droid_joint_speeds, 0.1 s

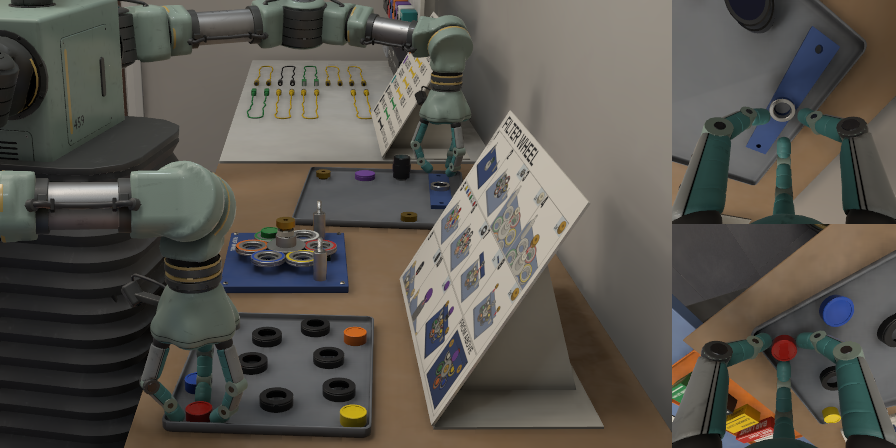R joints 71 75 -76 100 -128 105 132, 429 -473 21, 0 1 -100, 78 63 0, 34, tips 0 -25 146, 22 12 146, -22 12 146. L joints 93 40 -103 49 -112 100 43, 621 421 58, 0 0 -100, 40 92 0, 37, tips 0 27 147, 23 -13 146, -22 -13 146. Torso joints 337. Base. Camera 753 -1381 573, -17 93 -33, 98 19 1

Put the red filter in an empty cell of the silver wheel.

[0.00, 0.00, 0.00, 0.00, 0.00, 0.00, 0.00, 0.81, 0.000, 0.017, 0.000, -0.016, -0.006, 0.000, 0.014, -0.005, 0.000, 0.00, 0.00, 0.00, 0.00, 0.00, 0.00, 0.00, 0.74, 0.000, 0.000, 0.000, 0.000, 0.000, 0.000, 0.000, 0.000, 0.000, 0.000, 0.000, 0.000, 0.00]
